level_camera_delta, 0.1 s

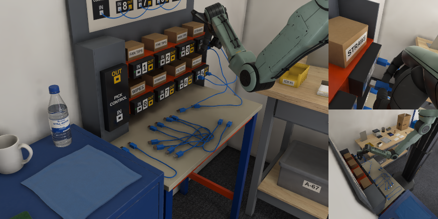R 213 463 1438, -27 92 27, 67 -2 74, 3, tips 23 40 128, 25 70 131, 8 54 75, -14 52 67. Base. Camera 714, 1 48 88, 100 -2 0

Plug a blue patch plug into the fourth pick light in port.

R495499504501501499497t501508497i501492496m500500500r500500500
